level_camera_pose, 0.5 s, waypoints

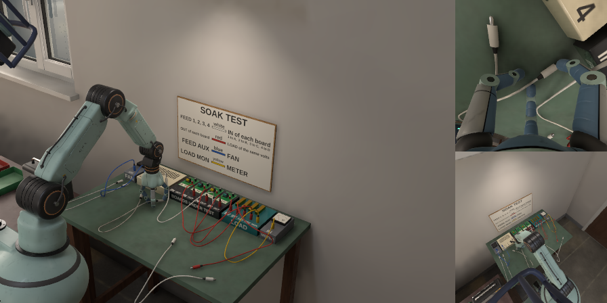R -280 1113 1723, -1 100 0, 93 1 -36, 47, tips 0 -21 147, 47 27 147, -17 10 147. Base. Camera 1131, 1 45 89, 100 -3 0
R430778681499600500593501464047t500500500i500500500m500500500 B500500500

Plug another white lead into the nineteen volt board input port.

R430778681499600500593501464036t500509500i499500499m507496500
